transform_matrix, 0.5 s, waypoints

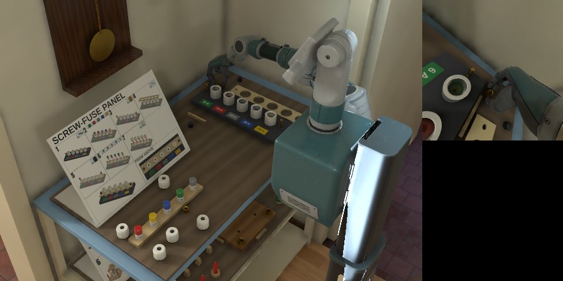R 699 -449 31, 0 1 -100, 100 8 0, 23, tips 15 27 124, 24 65 125, 7 66 125, -10 40 66, -22 39 59. Base. Camera -354 931 1309, 46 -58 -67, -79 -62 0
matrix: -0.082 0.997 0.000 0.699 0.997 0.082 0.011 -0.449 0.011 0.001 -1.000 0.031; gripper: 0.023; thumb: 0.015 0.027 0.124; index: 0.024 0.065 0.125; middle: 0.007 0.066 0.125; ring: -0.010 0.040 0.066; little: -0.022 0.039 0.059
base: 0.000 0.000 0.000

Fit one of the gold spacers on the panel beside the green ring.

matrix: -0.079 0.997 0.000 0.699 0.997 0.079 0.013 -0.449 0.013 0.001 -1.000 0.032; gripper: 0.008; thumb: 0.015 0.034 0.124; index: 0.024 0.056 0.126; middle: 0.007 0.056 0.125; ring: -0.010 0.040 0.065
